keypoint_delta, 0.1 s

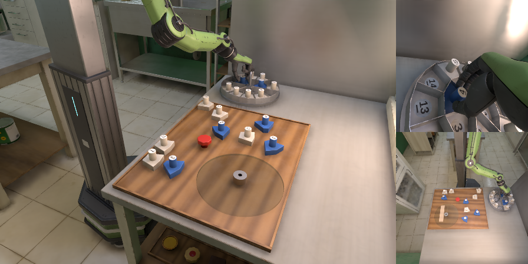R 202 508 1207, 14 99 5, 92 -15 37, 26, tips 15 26 124, 24 68 125, 7 68 126, -11 43 56. Base. Camera 568, 0 56 83, 100 1 0

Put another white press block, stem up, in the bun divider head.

R499491500498500499506498502t500500500i500500500m500500500r501497507 B500500500
